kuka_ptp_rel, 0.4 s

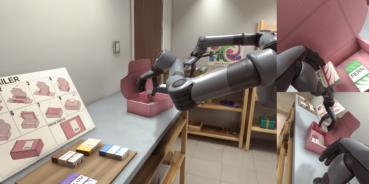R joints 6 103 -6 105 140 -57 -57, 503 -372 1014, 7 12 -99, 50 86 14, 40, tips 16 19 124, 26 75 125, 6 75 124, -15 75 120. L joints 61 24 -56 94 30 -82 60, 633 -62 968, 5 -1 -100, -98 19 -5, 47, tips 17 -14 123, 26 -77 125, 6 -77 124, -15 -78 121. Torso joints 631. Base. Camera 173 938 1240, 45 -86 -24, -89 -46 -1

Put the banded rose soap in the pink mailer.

R: PTP_REL {A1 -0.04, A2 0.17, A3 0.05, A4 0.20, A5 0.04, A6 0.15, A7 0.12}
R: GRIP(40.0)
L: PTP_REL {A1 -3.58, A2 -0.78, A3 -2.65, A4 -2.41, A5 -3.69, A6 4.64, A7 0.86}
L: GRIP(31.8)
